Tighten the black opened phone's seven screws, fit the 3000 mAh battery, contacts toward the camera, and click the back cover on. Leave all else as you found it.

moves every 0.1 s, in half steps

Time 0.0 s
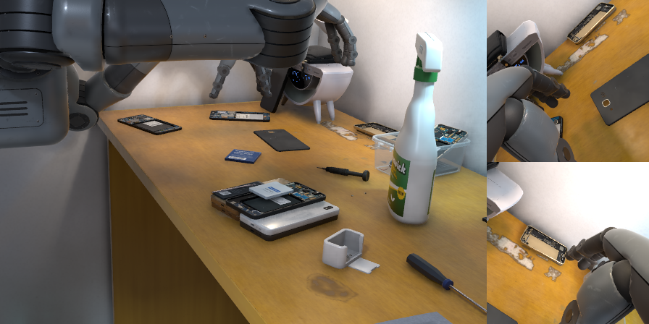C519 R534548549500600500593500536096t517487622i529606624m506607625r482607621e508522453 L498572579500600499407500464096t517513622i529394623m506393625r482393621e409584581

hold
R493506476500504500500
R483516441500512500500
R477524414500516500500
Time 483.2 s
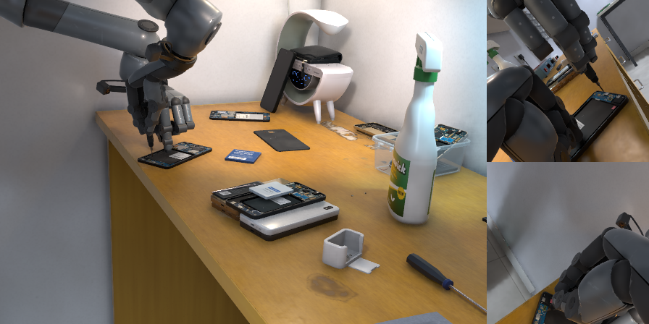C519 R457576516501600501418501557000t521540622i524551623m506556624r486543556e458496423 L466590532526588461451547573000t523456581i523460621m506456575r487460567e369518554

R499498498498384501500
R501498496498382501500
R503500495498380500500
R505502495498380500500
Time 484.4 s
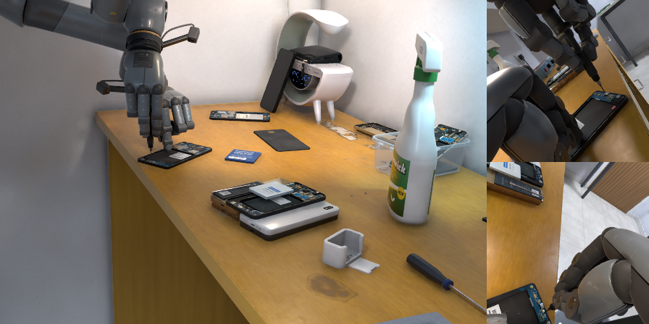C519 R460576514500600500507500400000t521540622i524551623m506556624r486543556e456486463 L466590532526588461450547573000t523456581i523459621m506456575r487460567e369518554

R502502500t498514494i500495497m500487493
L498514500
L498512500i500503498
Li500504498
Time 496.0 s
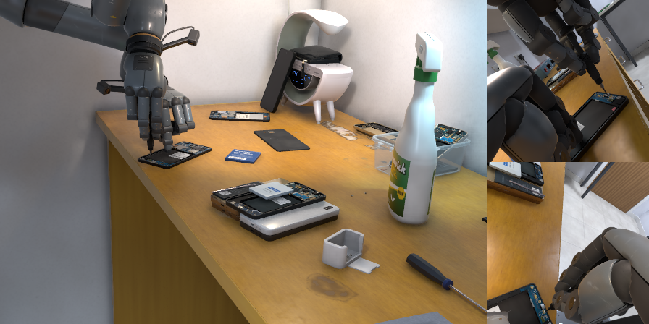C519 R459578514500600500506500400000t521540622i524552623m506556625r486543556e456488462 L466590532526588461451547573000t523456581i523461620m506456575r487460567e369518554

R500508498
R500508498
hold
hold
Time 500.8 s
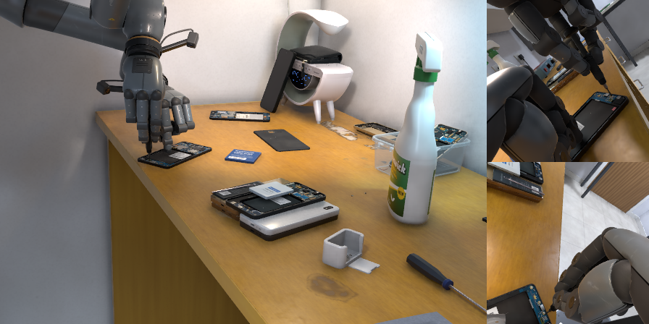C519 R459579513500600500506500400000t520540622i524552624m506556625r486543556e456489461 L466590532526588461451547573000t523456581i523461620m506456575r487460567e369518554

R500504500500536500500
R498506500500568500500t498517492i499493496m500486492
R496504501500594502500t498516493i500494497m500487493
R496506501500610502500t499519491i499492496m500486492e501516480
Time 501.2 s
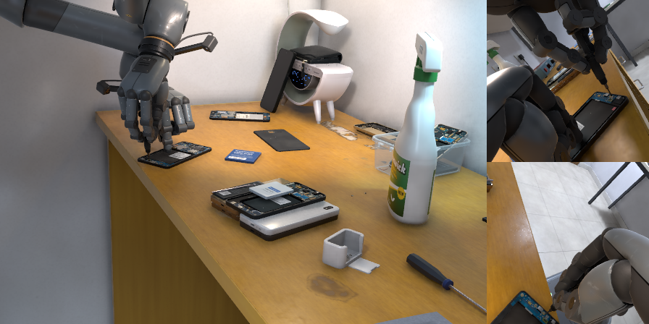C519 R458579513500600500463500407000t520540622i524552623m506556624r486543556e455492460 L466590532526588461451547573000t523456581i523461620m506456575r487460567e369518554

R495506503500616502500t499522490i499491496m500485492 L498512500
R495504505502616500500m500484492
R497506505502616500500e515512428
R499506506500618502500
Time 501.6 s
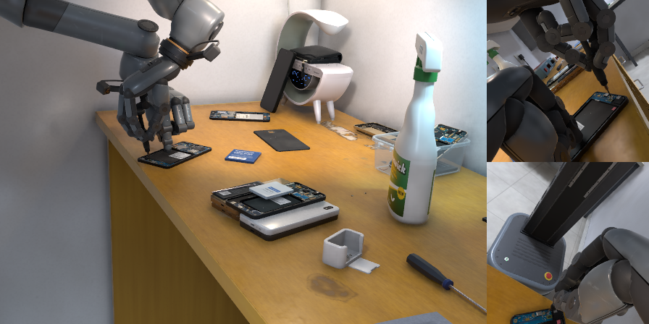C519 R456579514501600500403501476000t520540622i524552623m506556624r486543556e457495450 L466590532526588461450547573000t523456581i523461620m506456575r487460567e369518554

R501506506500618502500 L498514500
R502506507502618500500e507508395
R504506507502618500500
R505508505501614502500
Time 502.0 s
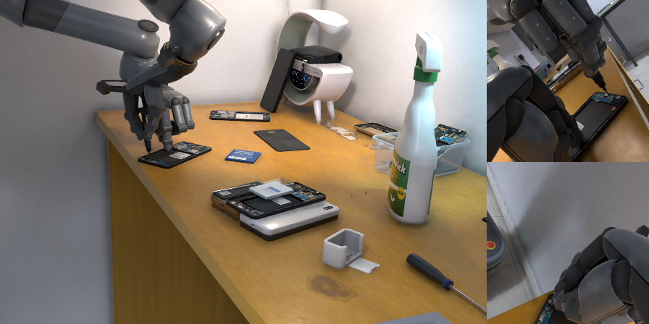C519 R456579516501600500413501549000t520540622i524552623m506556624r486543556e459496429 L466590532526588461451547573000t523456581i523461620m506456575r487460567e369518554

R507508504501606502500
R505508503502598500500e479512425
R505508503502592500500e462538433
R503508503502590500500e444562443
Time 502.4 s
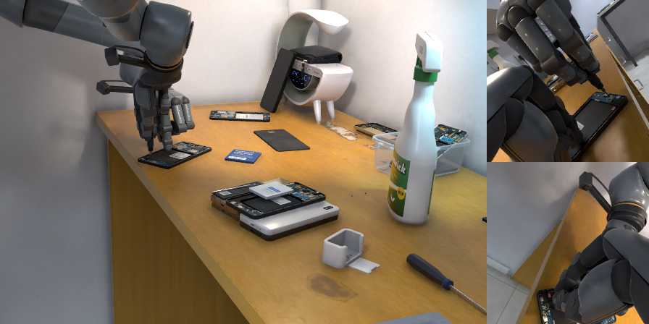C519 R457579517500600499476501597000t520540622i524552623m506556624r486543556e454499413 L466590532526588461451547573000t523456581i523460620m506456575r487460567e369518554

R506508501502592500500e424580457
R506508501502600500500e402598472
R508508500500608500500
R511508498500614500500
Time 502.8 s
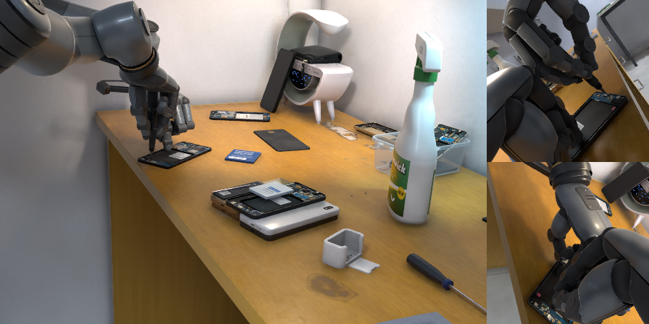C519 R458579517499600500549500587000t520540622i524552623m506556624r486543556e436518408 L466590532526588461451547573000t523456581i523460620m506456575r487460567e369518554

R511508496500616500500
R510508494498618500500e403568571
R507508496498612500500e425548583
R503508497499570498500
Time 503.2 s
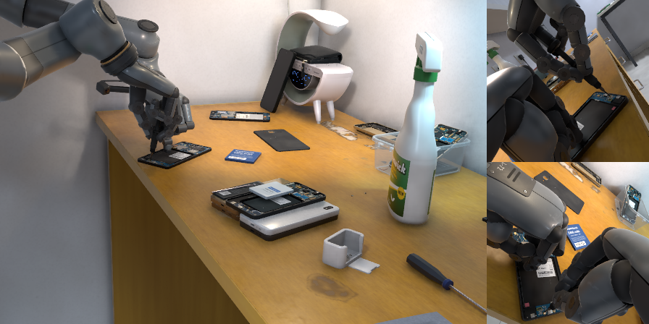C519 R460579517499600501597500526000t520540622i524552623m506556625r486543556e415533421 L466590532526588461451547573000t523456581i523460620m506456575r487460567e369518554

R500506498499526498500
hold
hold
hold
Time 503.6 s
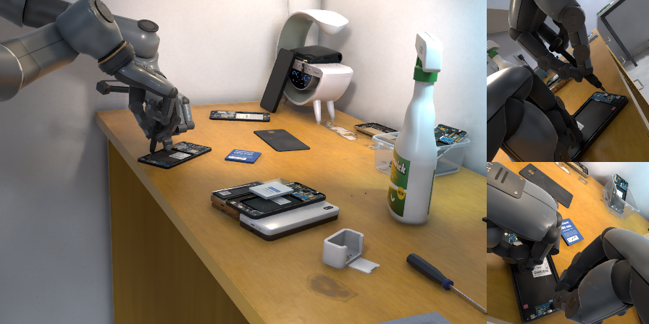C519 R460579516500600501598499521000t520540622i524552623m506556625r486543556e413534424 L466590532526588461451547573000t523456581i523460620m506456575r487460567e369518554

hold
R502496500 Li500503498
R502486500500496502500
R501486502500476500500t499519492i499492497m500485492
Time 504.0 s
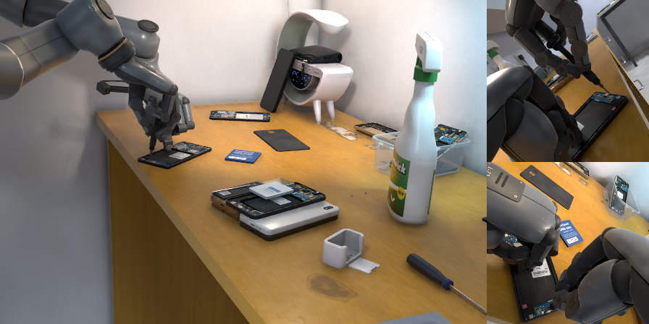C519 R460577516500600500597500524000t520540622i524552623m506556625r486543556e413534423 L466590532526588460451547573000t523456581i523460620m506456575r487460567e369518554

R501492504498450500500t498514495i500495498m500487494 Li500504498
R499498506498420500500t498515494i500494498m500487493e554466439
R497498505500396500500
R495498505502384500500t499519492i499493497m500486492 Li500504498
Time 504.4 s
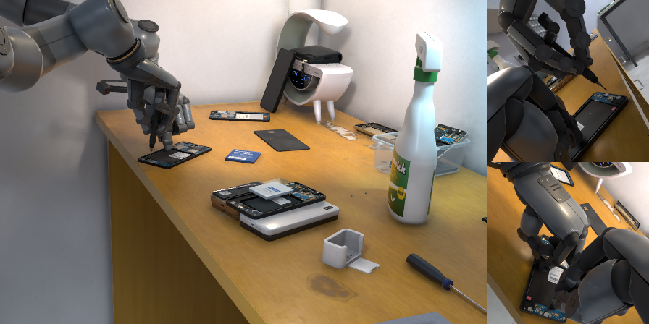C519 R459576517501600499572500570000t520540622i524552624m506556625r486543556e424527412 L466590532526588461450547573000t524456581i523461620m506456575r487460567e369518554

R495498505502382500500t499521490i499491495m500484491 Li500504498
R495498503500390500500t499522490 Li500504498
R498498501500398502500
R500498500501426502500i499491496
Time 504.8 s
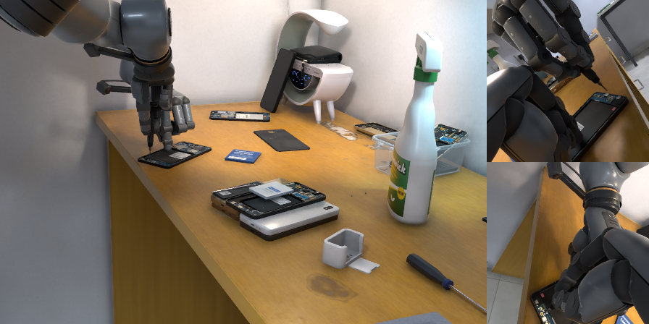C519 R458576517501600500492501600000t520540622i524552623m506556625r486543556e446508408 L466590532526588461450547573000t523456581i523461620m506456575r487460567e369518554

R502496500501466502500 L498512501
hold
Rt499518492i499492497m500486492
Rt498514494i500495498m500487493
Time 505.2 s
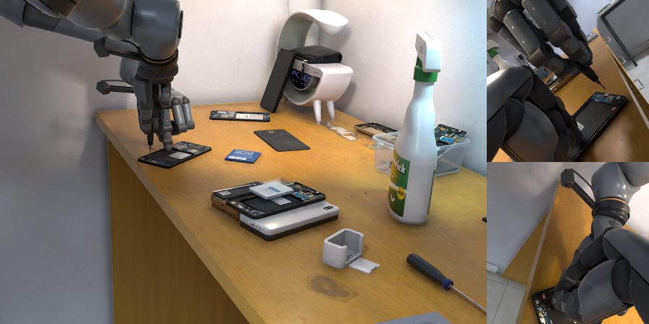C519 R457576517500600500484500599000t520540622i524552623m506556625r486543556e450503409 L466590532526588461450547573000t523456581i523461620m506456575r487460567e369518554

hold
R502502500500476500500
R500504498498438500500
R500500498498412500500t499516494i500494498 Li500503498
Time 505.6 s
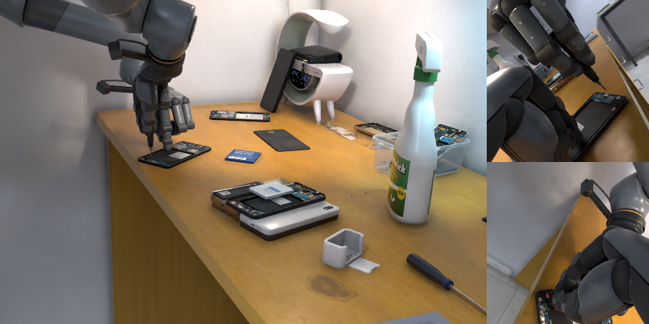C519 R457576516501600499456501590000t520540622i524552623m506556625r486543556e454499413 L466590532526588461450547573000t523456581i523462619m506456575r487460567e369518554

R498498500500398500500t499518492i499493497m500486492
R496498499500390502500t500522490i499491496m500484491
R499498498500384502500
R501500496500390502500
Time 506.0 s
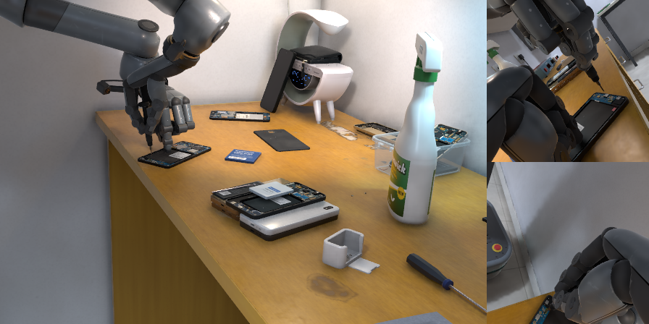C519 R457576516500600501405500531000t521540622i524551623m506556625r486543556e458497430 L466590532526588461450547573000t523456581i523462619m506456575r487460567e369518554

R502500499500430502500 Li500503499
R502500500498472500500
Rt499519492i499492497m500485492
Rt498514495i500495498m500488494 L499514498
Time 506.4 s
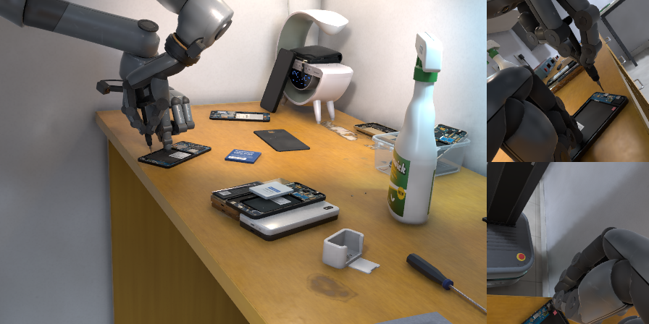C519 R457576516500600500400500510000t520540622i524551623m506556625r486543556e458496439 L466590532526588461450547573000t523456581i523461620m506456575r487460567e369518554

Rt498514494
hold
L498512500i500502499
R502500500500492500500
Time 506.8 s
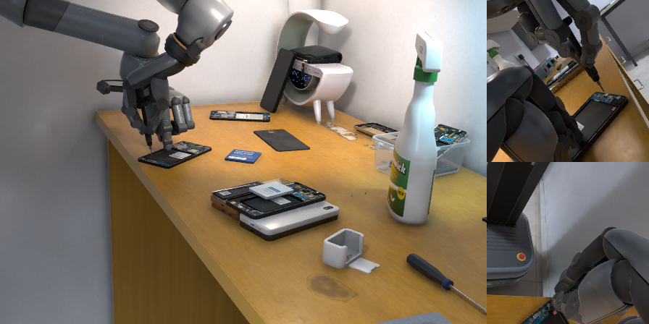C519 R457576516500600500401500510000t520540622i524551623m506556625r486543556e458496439 L466590532526588461450547573000t523456581i523461620m506456575r487460567e369518554

R503502497500452500500
R505502497500408500500 Li500502499
R507502498498386500500t499516493i500494497m500487493
R506502499498382500500t499519492i499493497m500486492e485484579 Li500501499
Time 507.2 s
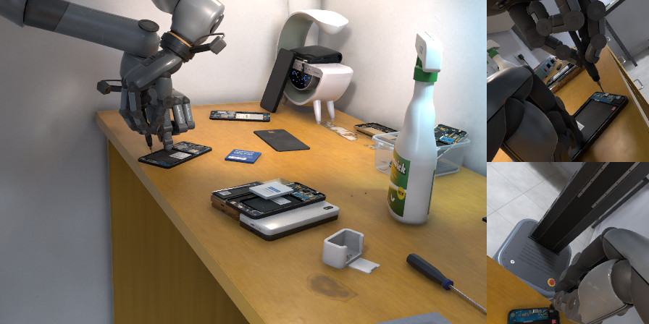C519 R458576515500600501415500447000t520540622i524551623m506556625r486543556e456495451 L466590532526588461450547573000t523456581i523461620m506456575r487460567e369518554

R509502498498382500500t500521490i499491496m500485491
R511502498499382498500t500522490m500484491
R510502500499382498500e499476529 Li500502499
R508504502499388498500e509456525
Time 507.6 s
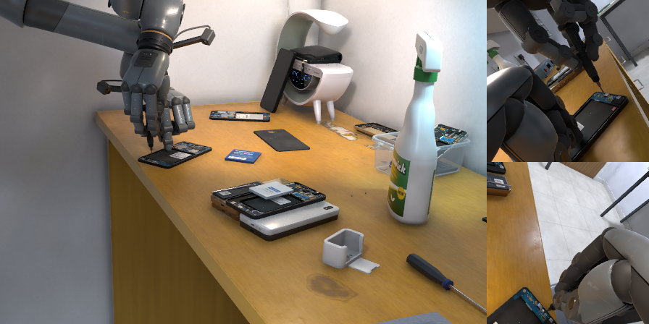C519 R459576515500600501486501401000t521540622i524551623m506556625r486543556e455491461 L466590532526588461451547573000t523456581i523461620m506456575r487460567e369518554

R506502501498430500500e509464514 Li500502499
R502502499498474500500
L498514500i500503499
Rt499515494i500494498m500487494
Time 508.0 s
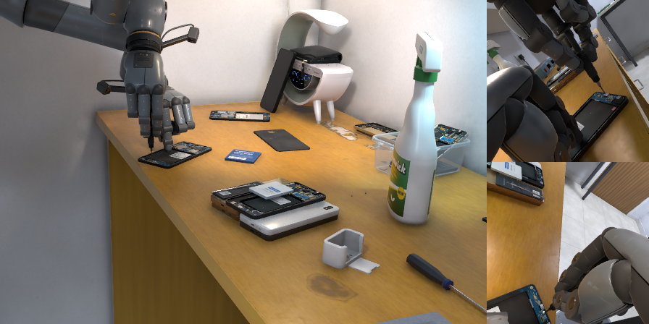C519 R460576515500600500507500400000t521540622i524551623m506556625r486543556e456487463 L466590532526588461451547573000t523456581i523461620m506456575r487460567e369518554

Ri500495498m500488494
Li500503498
Rt498515494
Li500503498
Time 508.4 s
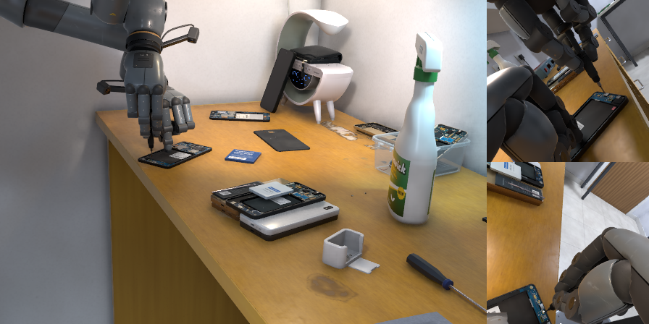C519 R460577515500600500507500400000t520540622i524552623m506556625r486543556e456487463 L466590532526588461451547573000t523456581i523460620m506456575r487460567e369518554

R502504500
R500506498 L496512499
R500508498 Li500503499
R500508498
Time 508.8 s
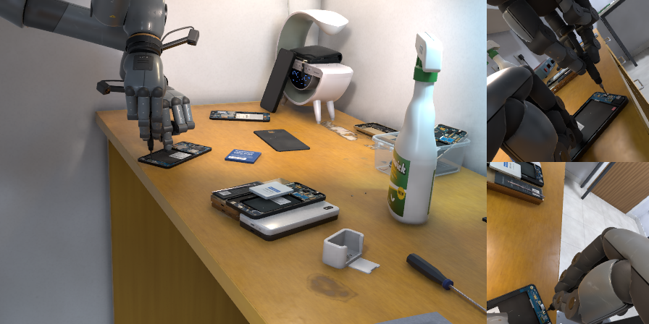C519 R460578514500600500507500400000t520540622i524551623m506556625r486543556e456487463 L466590532526588461451547573000t523456581i523461620m506456575r487460567e369518554

R500506498 L498514500
R500506498 Li500503498
hold
Li500503498
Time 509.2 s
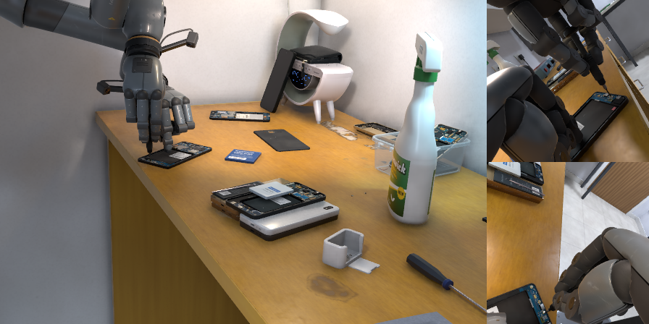C519 R459578514500600500507500400000t520540622i524551623m506556625r486543556e456488463 L466590532526588461451547573000t523456581i523461620m506456575r487460567e369518554

hold
hold
hold
hold
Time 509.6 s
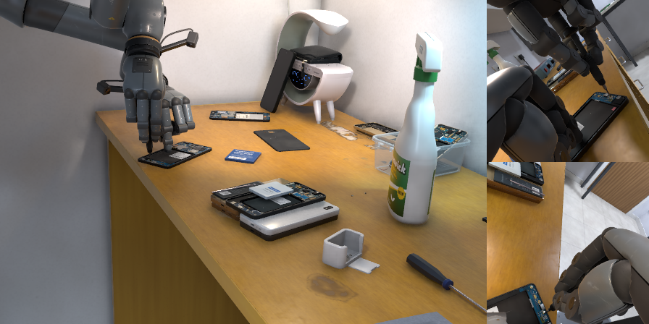C519 R459578514500600500507500400000t520540622i524551623m506556625r486543556e456488463 L466590532526588461451547573000t523456581i523461620m506456575r487460567e369518554

R502502500 Li500503499
hold
Li500503498
hold
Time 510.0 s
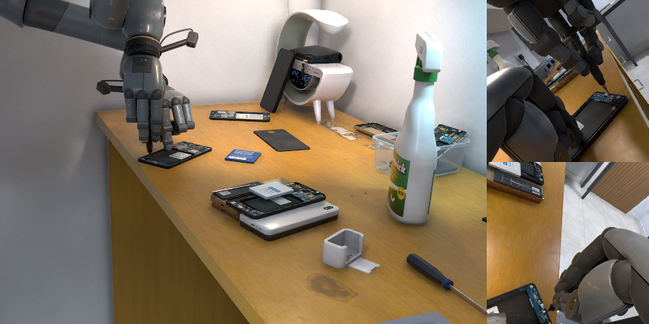C519 R459578514500600500507500400000t520540622i524551623m506556625r486543556e456488463 L466590532526588461451547573000t523456581i523461620m506456575r487460567e369518554

Li500503498
hold
L496512501i500503499
hold
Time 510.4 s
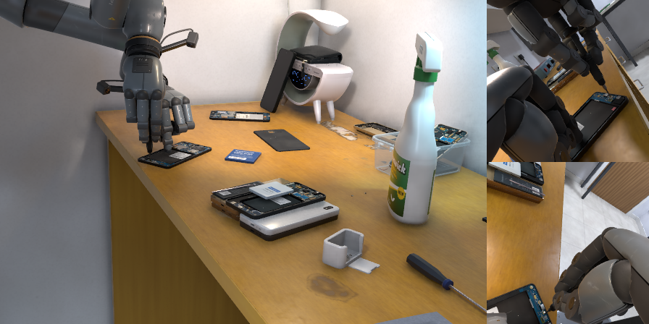C519 R459579514500600500507500400000t520540622i524551623m506556625r486543556e456488463 L466590532526588461451547573000t523456581i523461620m506456575r487460567e369518554

Li500504498
L498514500
hold
hold
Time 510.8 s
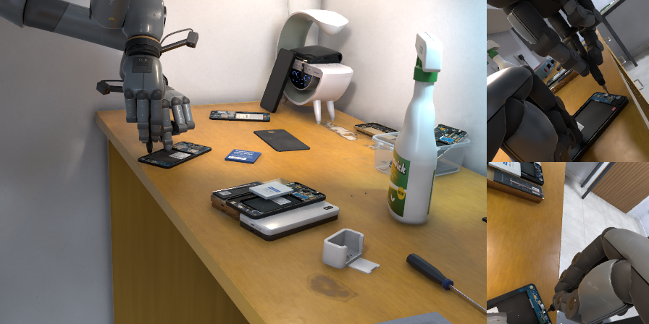C519 R459578514500600500507500400000t520540622i524551623m506556625r486543556e456488463 L466590532526588461451547573000t523456581i523461620m506456575r487460567e369518554

hold
R502498500
R502496500 Li500503499
R502496500
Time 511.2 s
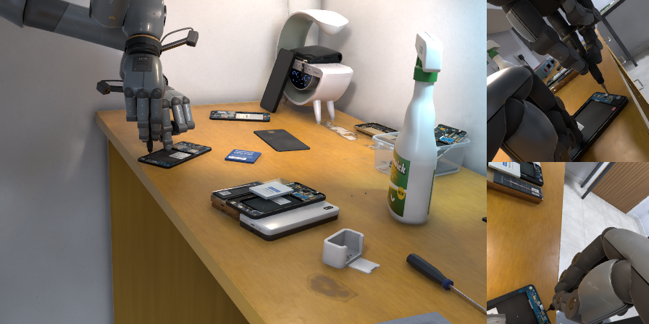C519 R459578514500600500507500400000t520540622i524551623m506556625r486543556e456488462 L466590532526588461451547573000t523456581i523461620m506456575r487460567e369518554

hold
R502504500 Li500503498
R502508499 L499512498i500503498
R500508498 Li500503498
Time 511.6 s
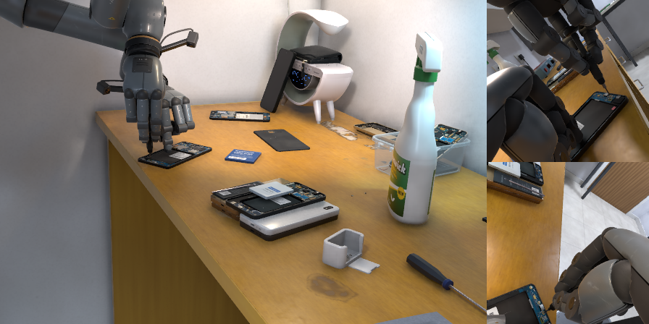C519 R459578513500600500507500400000t520540622i524551623m506556625r486543556e456488462 L466590532526588461451547573000t523456581i523460620m506456575r487460567e369518554

Li500502499
Rt500517493i499493497m500486492
R501504502t500520491i499492496m500485491
Rt500522490i499491496m500484491
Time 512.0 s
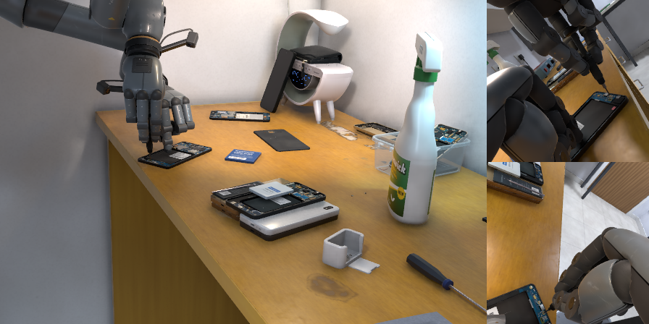C519 R459578513500600500507500400000t521540622i524551623m506556624r486543556e456488462 L466590532526588461451547573000t523456581i523460620m506456575r487460567e369518554

R502504500
hold
R502504500500504500500 L498514500
R500506502500530502500
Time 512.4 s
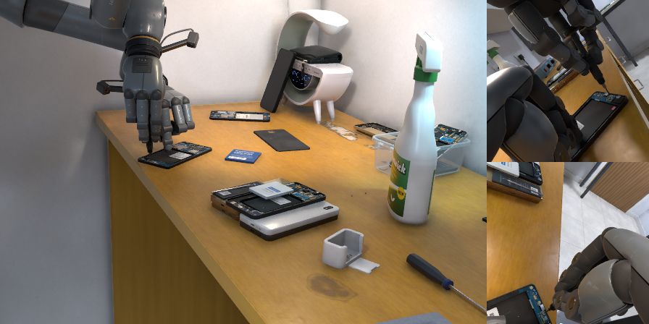C519 R459578513500600500503500400000t521540622i524551623m506556624r486543556e456488462 L466590532526588461451547573000t523456581i523460620m506456575r487460567e369518554

R498508501501562502500
R496508501502590500500
R493508502500608500500e500516484
R495508505500616502500e505514470
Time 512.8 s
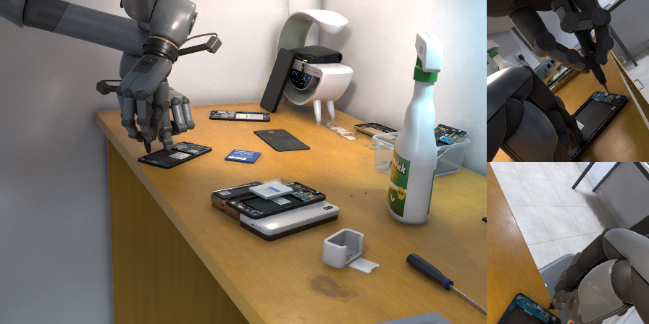C519 R458579514501600500440501420000t521540622i524551623m506556624r486543556e455491460 L466590532526588461451547573000t523456581i523460620m506456575r487460567e369518554

R497508505501618502500e513514454
R497508505501618502500
R498508508501618502500
R500508508501618502500
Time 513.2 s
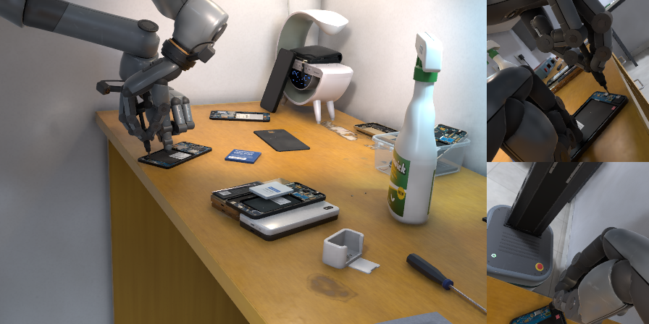C519 R456579515501600500400501493000t521540622i524551623m506556625r486543556e458494447 L466590532526588461450547573000t523456581i523460620m506456575r487460567e369518554

R502508509501618502500e510506399 Li500502499
R502508507501618502500e506498399
R505508505501616502500e499496401
R507508506501606502500e495496417
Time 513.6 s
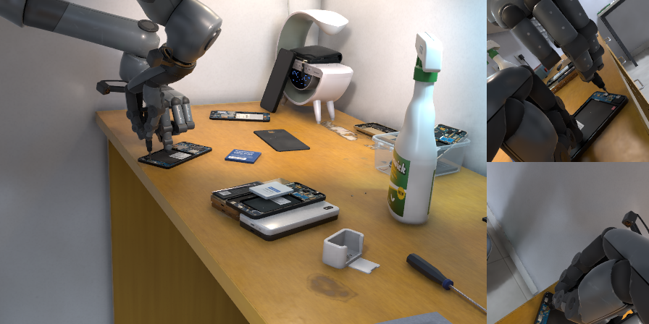C519 R457579517501600499422501563000t521540622i524552623m506556625r486543556e460494427 L466590532526588461450547573000t523456581i523460620m506456575r487460567e369518554

R505510503501594502500e488504431
R505510503502588500500e471530433
R506508501502586500500e453554437
R506508501502586500500e439574446
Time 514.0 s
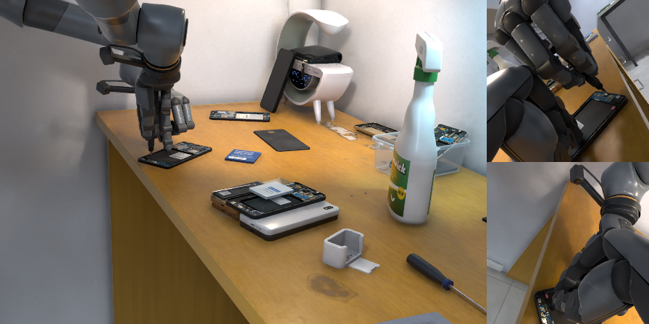C519 R458579518500600499485501599000t521540622i524552623m506556625r486543556e454499413 L466590532526588461450547573000t523456581i523459621m506456575r487460567e369518554

R508508502502592500500e417594460
R510508500502604500500e396608479
R516508500502614500500e388606504
R513508497500618500500e389594533
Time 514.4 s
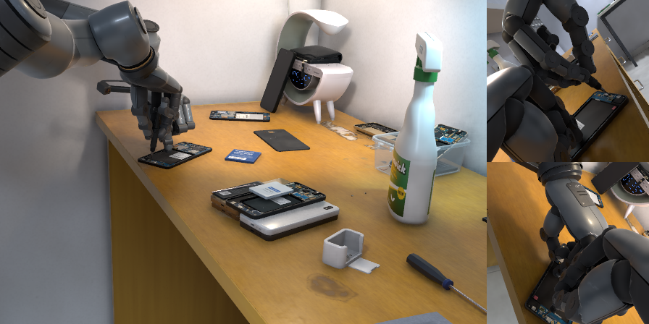C519 R459579518499600500557500582000t521540622i524552623m506556625r486543556e435519409 L466590532526588460450547573000t523456581i523460621m506456575r487460567e369518554

R510508494500618500500i499492496m500483490e398580556
R508508494500618500500e410564575
R506508493498594500500e436540569
R501508496498548500500
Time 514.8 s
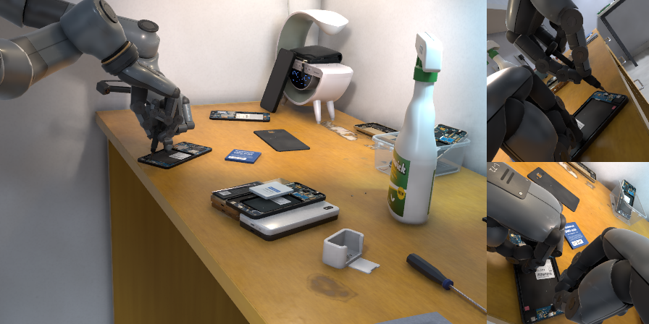C519 R461579517500600500597500523000t520540622i524551623m506556625r486543556e418532422 L466590532526588461451547573000t523456581i523459621m506456575r487460567e369518554

hold
Li500503498
hold
hold
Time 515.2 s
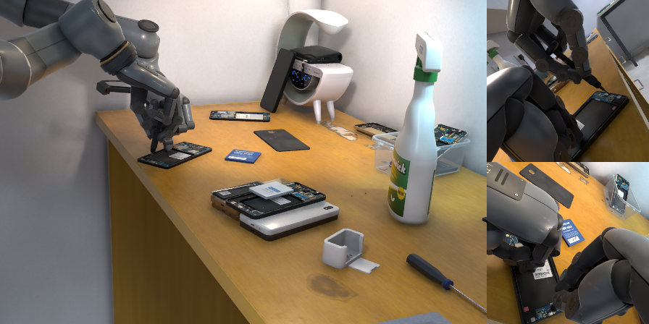C519 R461579517500600500598500521000t520540622i524552623m506556624r486543556e416532423 L466590532526588461451547573000t524456581i523460620m506456575r487460567e369518554

Li500503499
Li500504498
hold
hold
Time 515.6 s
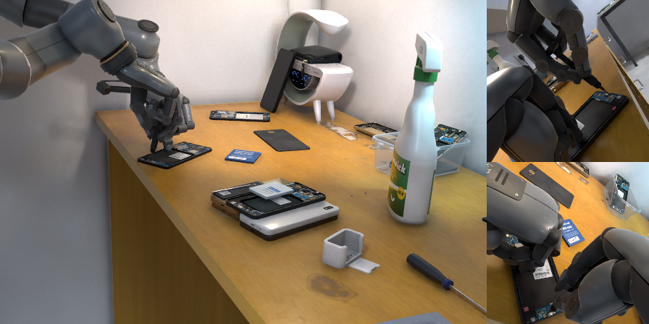C519 R460579517500600500598500521000t520540622i524552623m506556624r486543556e417532424 L466590532526588461451547573000t524456581i523460620m506456575r487460567e369518554

hold
Li500504498
hold
hold
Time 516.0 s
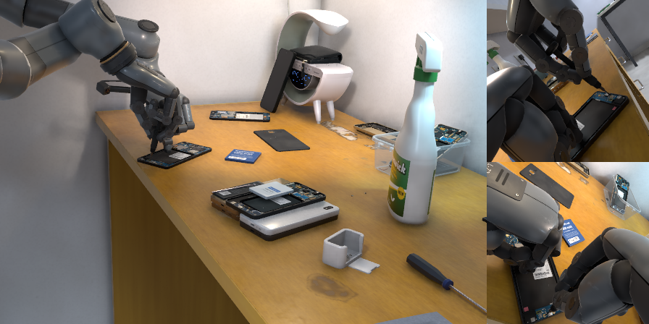C519 R460579517500600500598500521000t520540622i524552623m506556624r486543556e417532424 L466590532526588461451547573000t524456581i523460620m506456575r487460567e369518554

Li500504498
hold
Li500505498
hold
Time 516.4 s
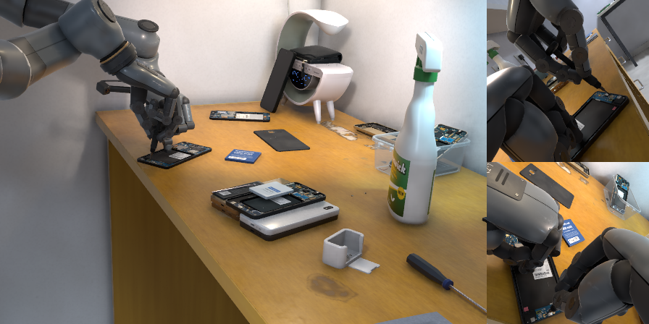C519 R460579517500600500598500521000t521540622i524552623m506556624r486543556e417532424 L466590532526588461450547573000t523456581i523460620m506456575r487460567e369518554

hold
Li500505497
Li500505497
Li500504498
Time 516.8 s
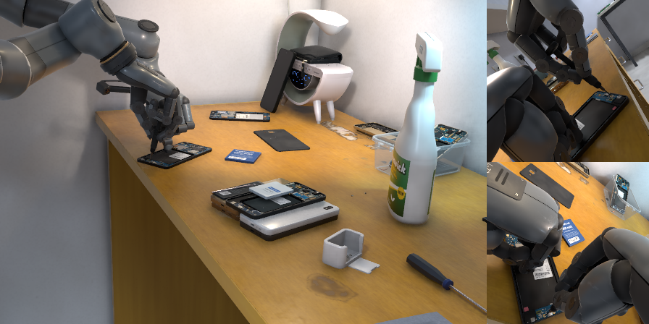C519 R460579517500600500598500521000t521540622i524552623m506556624r486543556e417532424 L466590532526588461451547573000t523457581i523460620m506456575r487460567e369518554

Li500503498
hold
hold
hold
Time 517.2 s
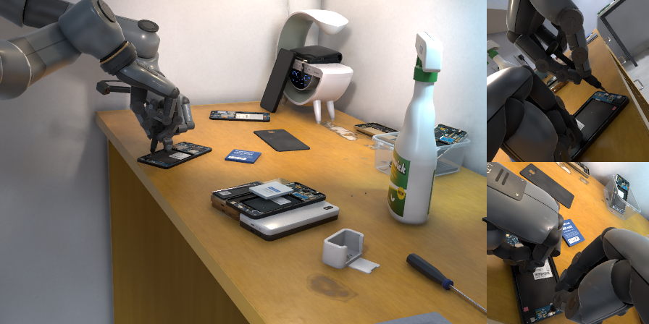C519 R460579517500600500598500521000t521540622i524552623m506556624r486543556e416532424 L466590532526588461451547573000t523456581i523460620m506456575r487460567e369518554

hold
hold
R502508499500526500500
R503508495500554500500
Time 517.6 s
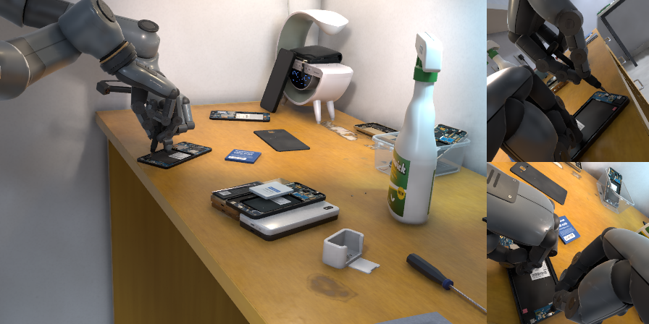C519 R461579517500600501600500509000t521540622i524552623m506556624r486543556e415533425 L466590532526588461451547573000t523456581i523461620m506456575r487460567e369518554

R501508494498578501500e477508569 Li500503498
R499508494498592501500e489502582 Li500504498
R499508494500598500500e480498592
R498508493500594502500e472492590
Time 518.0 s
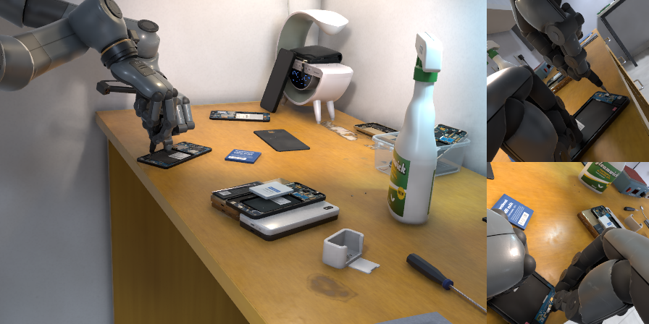C519 R461579515500600501584500446000t520540622i524552623m506557625r486543556e411534441 L466590532526588461451547573000t524456581i523461620m506456575r487460567e369518554

R497508497498560501500
Li500504498
hold
hold
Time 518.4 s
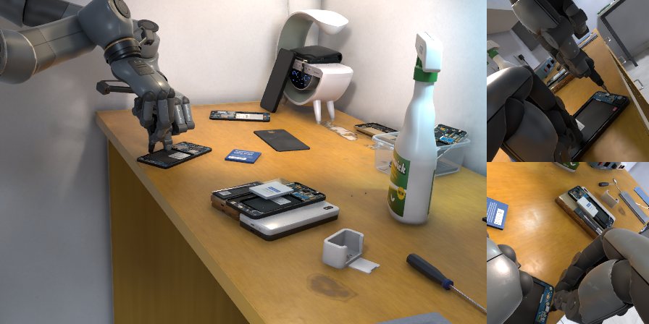C519 R460579515500600500574500433000t520541622i524552623m506557625r486543556e409533449 L466590532526588461451547573000t523456581i523461620m506456575r487460567e369518554

R500508500 Li500504498
hold
hold
hold
